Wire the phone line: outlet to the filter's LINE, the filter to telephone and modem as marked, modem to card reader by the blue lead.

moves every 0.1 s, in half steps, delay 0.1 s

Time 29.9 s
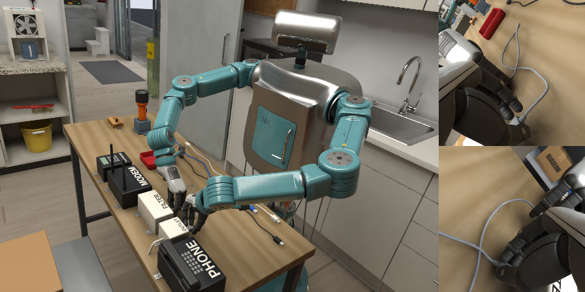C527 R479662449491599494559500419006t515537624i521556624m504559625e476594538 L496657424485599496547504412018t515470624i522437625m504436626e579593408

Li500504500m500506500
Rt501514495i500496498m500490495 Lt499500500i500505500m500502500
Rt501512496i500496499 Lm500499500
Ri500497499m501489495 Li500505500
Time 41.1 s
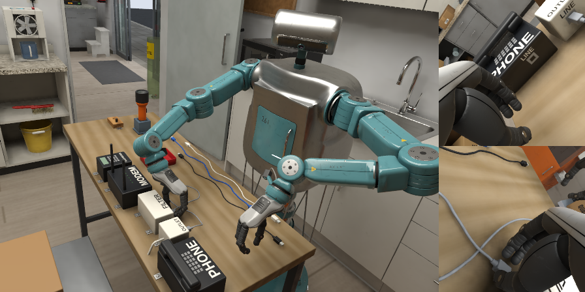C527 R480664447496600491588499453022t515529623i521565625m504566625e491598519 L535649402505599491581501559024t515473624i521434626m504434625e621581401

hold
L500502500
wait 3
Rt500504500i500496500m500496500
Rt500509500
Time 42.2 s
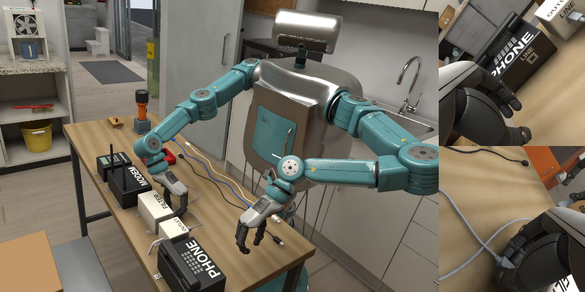C527 R480664447496600491588499453013t515534624i521563625m504562625e495598516 L535649402505599491581501559024t515473624i521434626m504434625e621581401

Rt500506498i500496498m500498499
Rt502522492i499487495m500494497
Rt504535483i499480490m501488494
Rt505536481i499477489m501487494
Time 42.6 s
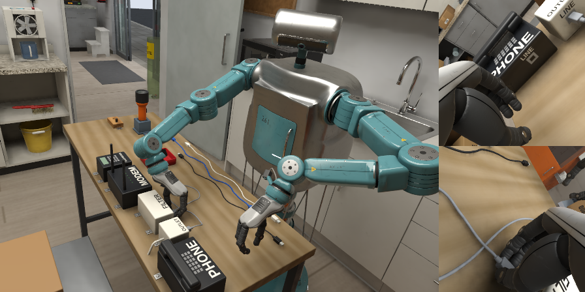C527 R480664447496600491588499453010t515535623i521560625m504561625e495598516 L535649402505599492581501559024t515473624i521434626m504434625e621581401

Ri499476488m501486493
Rt504534482i499476489m500486494
Rt504533483i499477489m500487494
Rt504531484i499478490
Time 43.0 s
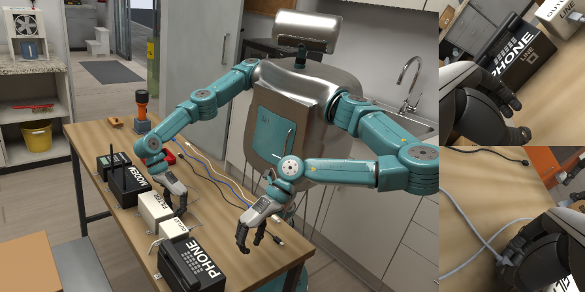C527 R480664447496600491588499453008t516537623i521560625m504560625e495598516 L535649402505599491581501559024t515473624i521434626m504434625e621581401

Rt504529486i498480492m501488495
Rt503526488i497483493m501489496
R498500499502504501500t503525489m501490496e477502519
R502496501500508500500t502523490i499484494m500491496e446500549
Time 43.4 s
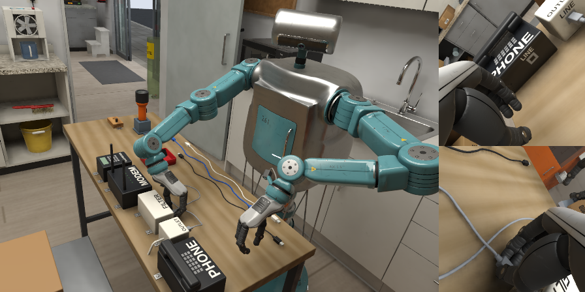C527 R480664447496600491588499453008t516537623i521560625m504560625e495598516 L535649402505599491581501559024t515473624i521434626m504434625e621581401

R505488507497518501500t502522491i499485494e421496579
R513480514495528501500t502521491m500492496e419488592
R517474519492536502500i500485494e426480591
R522472522491540499500t502520492i499486495e438472587
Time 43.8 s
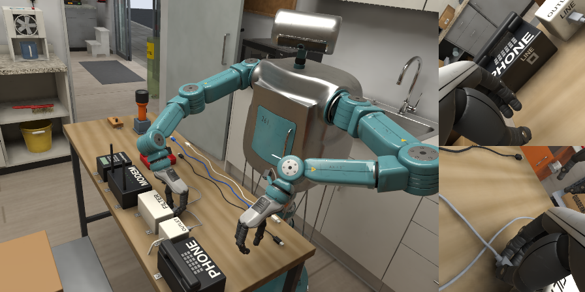C527 R480662449493599491582500443008t516537623i521560625m504560625e482597530 L535649402505599491581501559024t515473624i521434626m504434625e621581401

R521474524491536499500t502521491i499485494e454468571
R518480520492530498500t502523491i499484494m500491496e470468552
R514486515494520499500
R509494508497510498500t502524490i499483493
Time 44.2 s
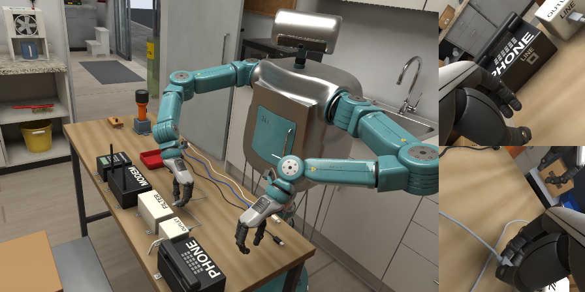C527 R484657453490599487565496424008t516537623i521560625m504560625e472591544 L535649402505599491581501559024t515473624i521434626m504434625e621581401

Ri499484493m501491496
R500500500501502498500t502523490i499485494
Rt502522490
hold
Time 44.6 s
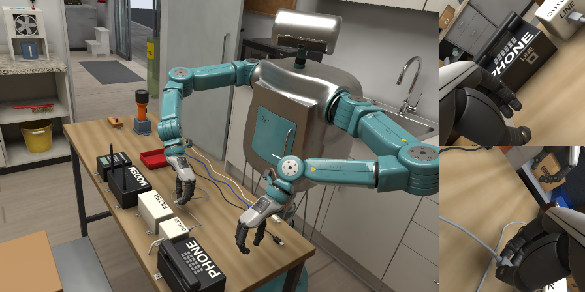C527 R485656454490598486561495421008t516536624i522559625m504560625e471589546 L535649402505599492581501559024t515473624i521434626m504434625e621581401

hold
R484502488501498503500
R469504477500496504500t502524490i498484494
R468504475t502525489i498484493
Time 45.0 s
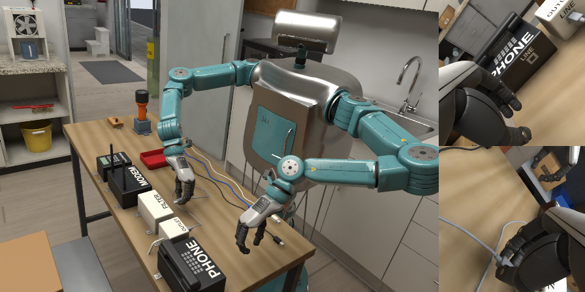C527 R484656453490598486561495421008t516536623i522559625m504560625e471589546 L535649402505599491581501559024t515473624i521434626m504434625e621581401

R476502481
R482500487
R487500490
R491500492
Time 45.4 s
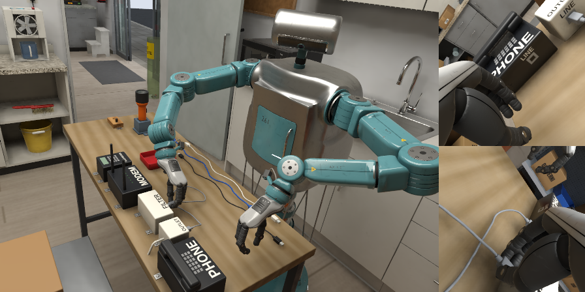C527 R478657449489598486562496422008t516537623i520559625m504560625e473592542 L535649402505599491581501559024t515473624i521434626m504434625e621581401

R494500494
R495500497t502526489i500483493m500490496
hold
hold
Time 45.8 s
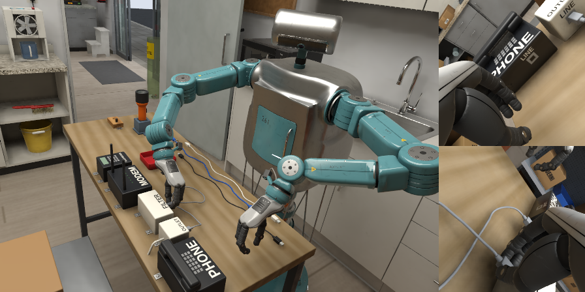C527 R477657448489598486562496422008t516537623i520559625m504560625e474593540 L535649402505599491581501559024t515473624i521434626m504434625e621581401

hold
Rt504533483i499477490m501487494
Rt504535481i499476489m501486493
R494500499t504537480i498475488m501485493
R489500496
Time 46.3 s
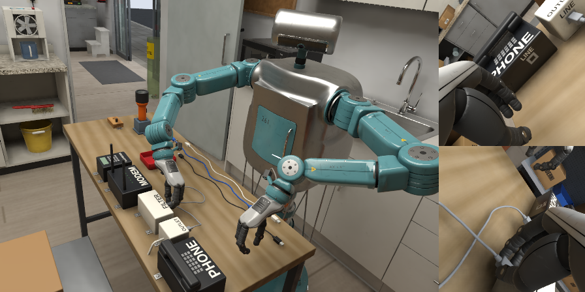C527 R477657448489598486562496422008t516537623i523559625m504560625e474593540 L535649402505599491581501559024t515473624i521434626m504434625e621581401

R482498494
R478498494
R482500494
R495500497
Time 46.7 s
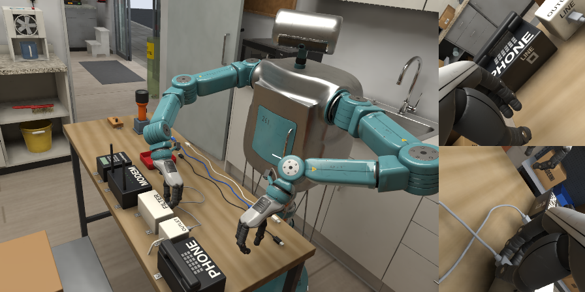C527 R476657447489598486563496422008t517537623i522559625m504560625e475594539 L536649402505599491581501559024t515473624i521434626m504434625e621581401

R502502501
hold
R500500500
hold
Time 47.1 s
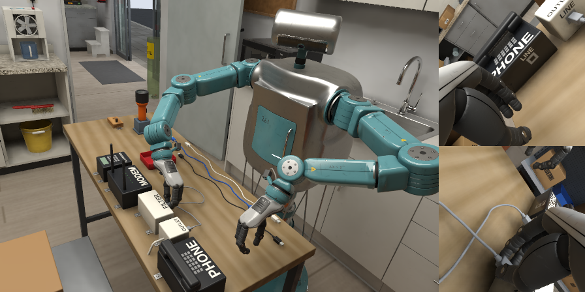C527 R476657447489598486562496422008t516537623i522559625m504560625e475594540 L535649402505599491581501559024t515473624i521434626m504434625e621581401

hold
Rt501520492i498487495m501492496
R502500501500498500500t500501500i500499500m500499500
R508502502503488499500t500499500i500501500m500501500
R514502504505480496500t500499500i501501500m500502500
R514502504505484496500t500499499i500502499
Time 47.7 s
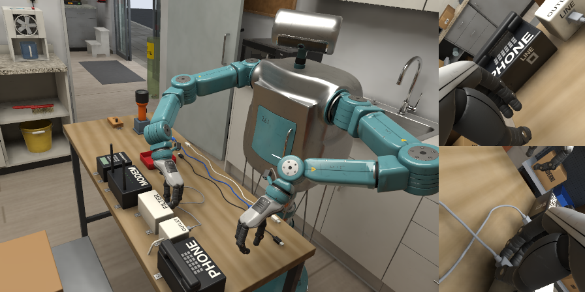C527 R477657448489598486566497425012t515534624i522561626m504561626e476595538 L535649402505599491581501559024t515473624i521434626m504434625e621581401

hold
Ri500501500
Rt501500500i500499501
hold
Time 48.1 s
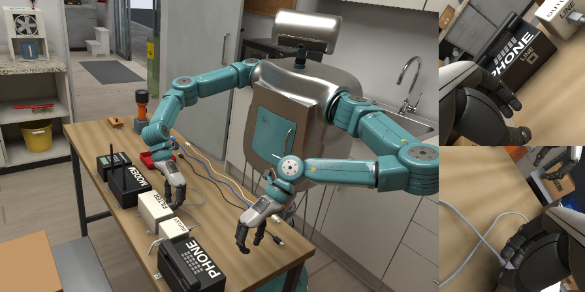C527 R478657448492599487570497428014t516533623i522562625m504562625e476595537 L535649402505599491581501559024t515473624i521434626m504434625e621581401

Rt500502501i499496500m500495500
Rt499502501i499494500
Rt499500501i499494500m500494500
Rt499498500i500494500m500499500
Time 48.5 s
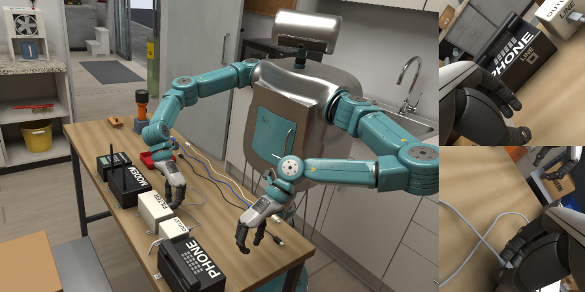C527 R478657448492599487570497428010t516534625i521558626m504559626e476595537 L535649402505599491581501559024t515473624i521434626m504434625e621581401

Rt501516495i499491496m500495497
Rt503532486i498483491m501491495
Rt505537482i498480489m501489494
Rt504536482i499477489m501487494
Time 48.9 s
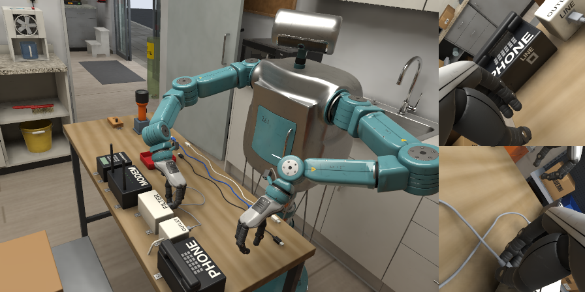C527 R478657448492599487570497428006t515536624i520556625m504557625e476595537 L535649402505599491581501559024t515473624i521434626m504434625e621581401

R493498496t505538480i500475487m500486493
R482498494t505538479i499474487m500485493
R471498490t505539478i498473486
R462498490
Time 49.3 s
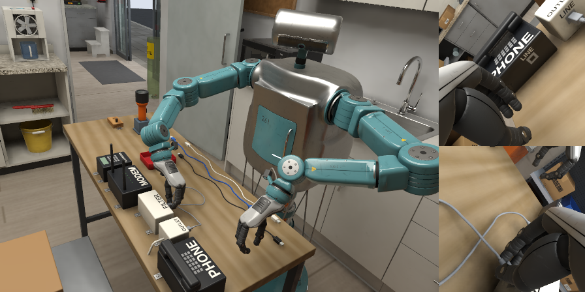C527 R477657448492599488570496429005t517537624i521557625m503558625e477595536 L536649403505599491581501559024t515473624i521434626m504434625e621581401

R461496491
R463496492
R476498493t502538479i496471485m501483492e498488496
R498500496
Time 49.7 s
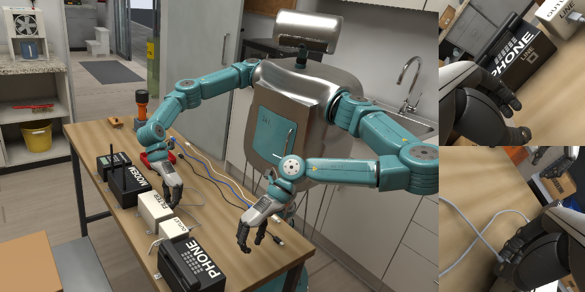C527 R476657447494599488571496430005t519538623i523558626m503558626e479596534 L536649403505599491581501559024t515473624i521434626m504434625e621581401

R505502499
R504502498
hold
Rt504540478i498472485m505484492
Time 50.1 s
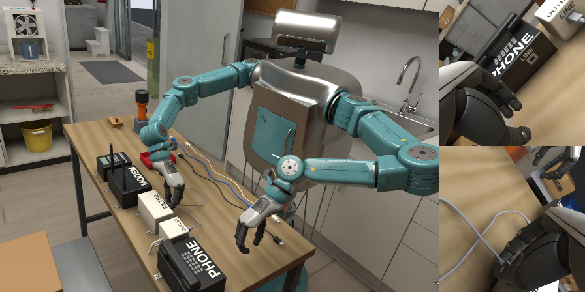C527 R477657447492599487570497429005t517537624i521556626m500557626e477594536 L535649402505599491581501559024t515473624i521434626m504434625e621581401

hold
Rt504540479
R500500500t502531486i498479490m499488494
Rt499512496i499494497m497497497
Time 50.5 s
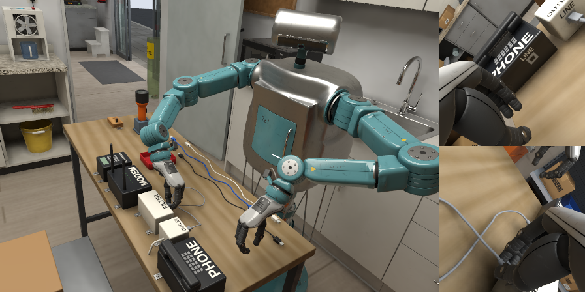C527 R477657447492599487570497428006t517536624i521556625m507557626e477594536 L535649402505599491581501559024t515473624i521434626m504434625e621581401

R503502502t498498500i499505500m498503499
R506502501t498496500i499506500m499505499
Rt498495500i499506500
R503500499i500504500
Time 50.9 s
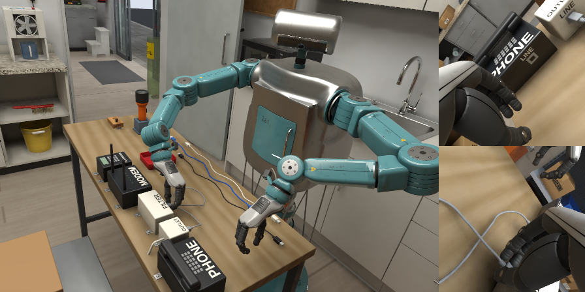C527 R478657448491599487569497428013t515533625i521560625m504561625e476594537 L535649402505599491581501559024t515473624i521434626m504434625e621581401

Ri500501500
Rt500501500
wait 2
Rt500504500i500497500m500497500
Rt500506500i500495500m500495500
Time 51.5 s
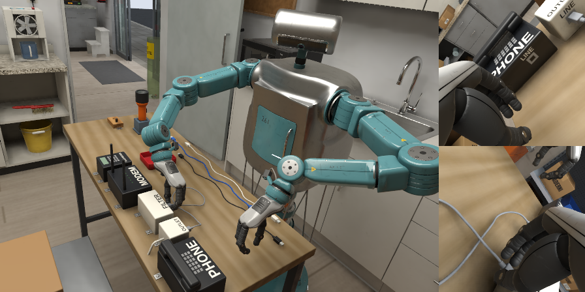C527 R478657447491599487569497428015t515532625i521562625m504562625e476594537 L535649402505599491581501559024t515473624i521434626m504434625e621581401

Rt500501500i500495500
Ri500495500m500495500
Ri500494500m500500499
Ri500494500
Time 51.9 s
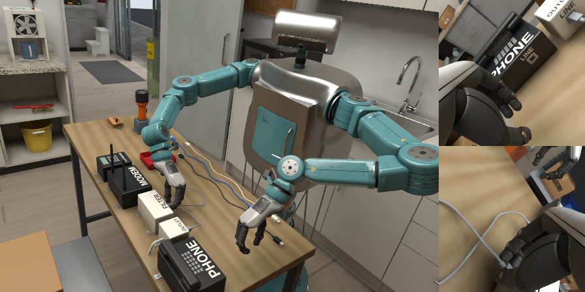C527 R478657447492599487569497428010t515532625i521557626m504558626e476594537 L535649402505599491581501559024t515473624i521434626m504434625e621581401

Rt501510497i500495498m500497499
Rt503526491i499486493m500491497
Rt505539481i498477487m501487494
Rt506542477i497475485m501486493
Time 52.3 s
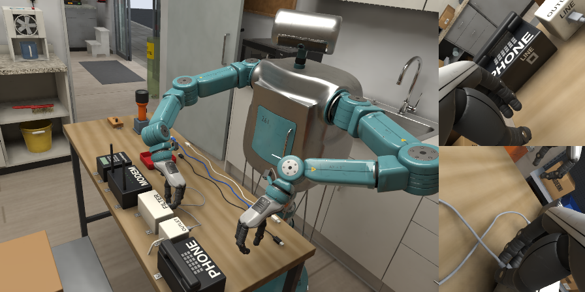C527 R478657448491599487569497428006t515534624i522554625m504556625e476594537 L535649402505599492581501559024t515473624i521434626m504434625e621581401

R498500499t506541478i497475486
R490498497
R479498492m500486493
R468496491t505541478i497474486m500485493
R459496490
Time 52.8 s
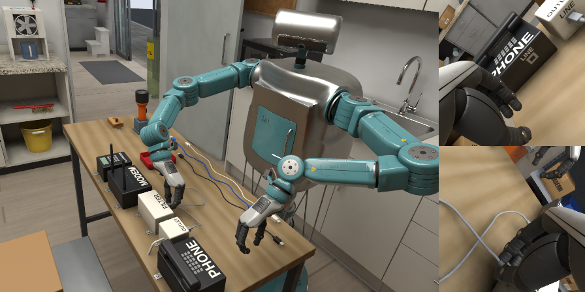C527 R477657447492599488570496429005t517535624i522554625m505557625e477595535 L536649403505599491581501559024t515473624i521434626m504434625e621581401

R459496490
hold
R483500493
R504502498
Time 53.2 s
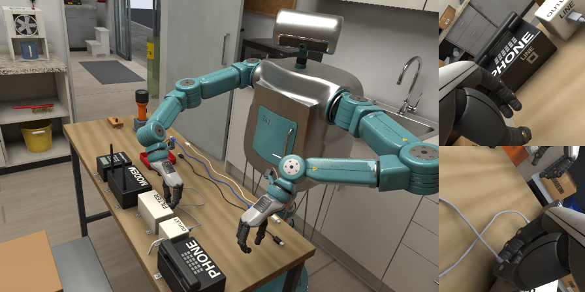C527 R476657447494599488571496430005t520538624i523557626m505558626e479595533 L536648403505599491581501559024t515473624i521434626m504434625e621581401

R505502499
R504502498t502540478i496471485m500483492
hold
hold
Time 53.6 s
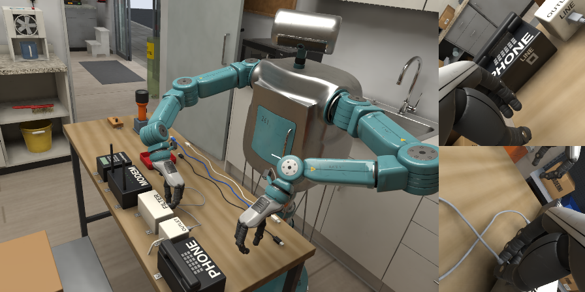C527 R477657447492599487570497428005t518536624i522555626m503557626e477595536 L535649402505599491581501559024t515473624i521434626m504434625e621581401

Rt504542477i497471485m505484492
Rt503538480i497475487m505487493
R501502498t500518492i499492495m502498497
Rt498494499i500514500m498513500
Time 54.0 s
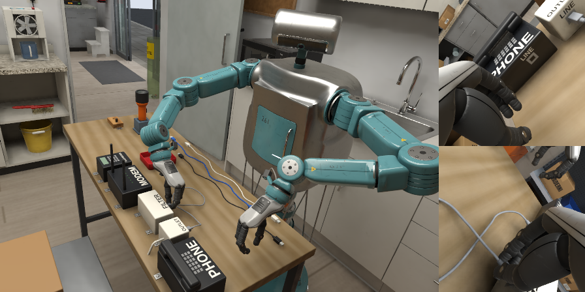C527 R477657447492599487570497428005t518535625i522555626m507556626e477595536 L535649402505599491581501559024t515473624i521434626m504434625e621581401

R502500501t497485500i500520500m499517500
R506490501t497482500i500520500m500517500
R509478505t498485500i499511499m500509499
R509464521500506500500t500495500i499503500m500503500e476466530
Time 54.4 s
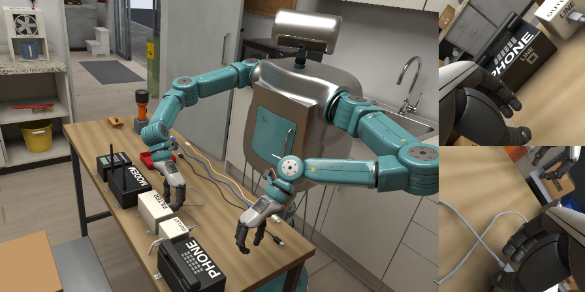C527 R478656447492599487570497428032t515524624i522572626m504571626e476594537 L535649402505599492581501559024t515473624i521434626m504434625e621581401

R507450543501516498500
R493452568501532498500
R474470584501548498500t500501500i500499500
R459488594501556498500e470438603
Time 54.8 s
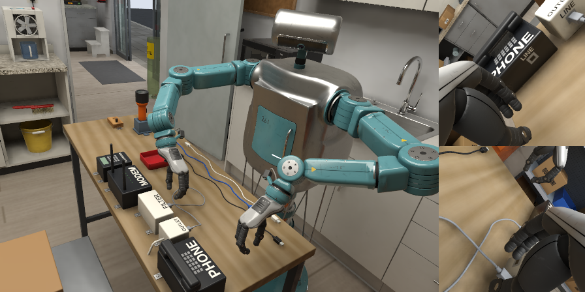C527 R479648455490599489561497420041t515519624i521575626m504575626e470585548 L535649402505599492581501559024t515473624i521434626m504434625e621581401

R455498594502558497500e482438594
R453504593502560497500e491450587
R453504593502560497500e496468586
R451504592502560497500e500490588
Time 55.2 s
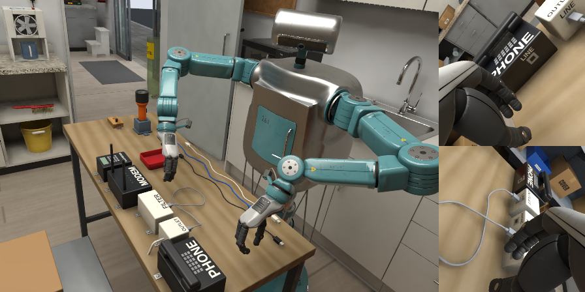C527 R468647477487599495518497402040t515519624i521574625m504574626e465572573 L535649402505599492581501559024t515473624i521434626m504434625e621581401

R448504593502560497500e504502588
R447504592501562498500
R447504592501562498500
R448504590501560498500 L498500499
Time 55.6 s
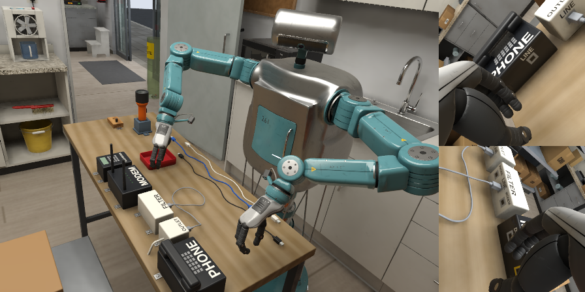C527 R459647495488599500481497402040t515519624i521574625m504574626e466573586 L535649402505599492581501559024t515473624i521434626m504434625e621581401

R447504592503560499500
R448504590503558499500
R451506587501556498500e519506551
R458504575501548498500e516500540
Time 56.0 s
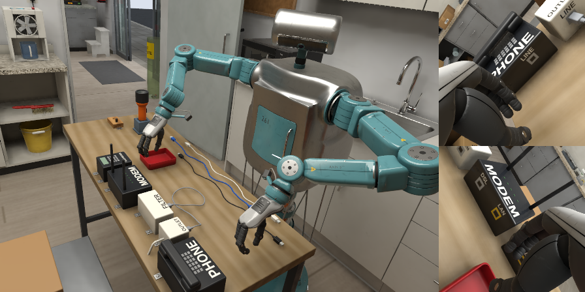C527 R448648514490599505442498419040t515519624i521574625m504574626e470577601 L535649402505599492581501559024t515473624i521434626m504434625e621581401

R465502561501540498500
R476502541503528499500
R487500522502516501500
R495500509
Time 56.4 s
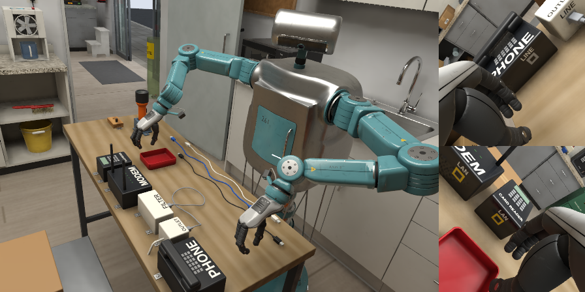C527 R441649527493599508421499439040t515519624i521574625m504574626e473578608 L535649402505599492581501559024t515473624i521434626m504434625e621581401

hold
hold
hold
B496500500
